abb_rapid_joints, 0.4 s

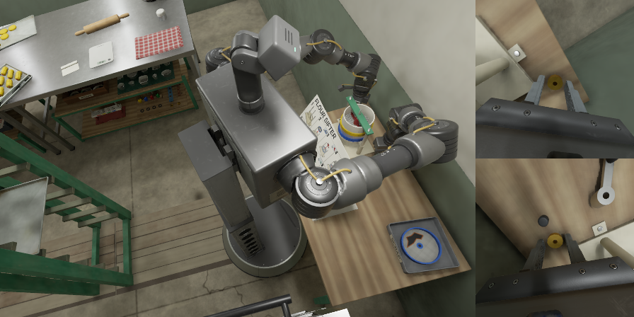R joints 84 8 -127 72 -52 5 -82, 574 -139 22, 0 0 -100, -87 50 0, 40. L joints 79 -1 -123 43 -58 15 82, 636 123 22, 0 0 -100, 86 50 0, 40. Torso joints 880. Base. Camera -109 -432 1154, 10 48 -87, 87 -46 -15
T_ROB_R: MoveAbsJ [84.5,7.7,-127.2,71.6,-52.2,5.4,-82.4], vmax, fine, tool0;
T_ROB_R: g_MoveTo 40.1;
T_ROB_L: MoveAbsJ [79.3,-0.8,-123.0,43.3,-58.3,14.9,81.8], vmax, fine, tool0;
T_ROB_L: g_MoveTo 39.7;
Set_torso [879.9];
Set_base [0.0,0.0,0.0];

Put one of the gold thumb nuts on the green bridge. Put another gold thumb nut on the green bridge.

T_ROB_R: MoveAbsJ [83.5,7.8,-127.3,70.8,-51.2,5.0,-83.0], vmax, fine, tool0;
T_ROB_R: g_MoveTo 0.1;
T_ROB_L: MoveAbsJ [78.3,-1.5,-123.6,41.3,-57.9,15.4,81.1], vmax, fine, tool0;
T_ROB_L: g_MoveTo 0.0;
Set_base [-0.2,0.0,0.0];
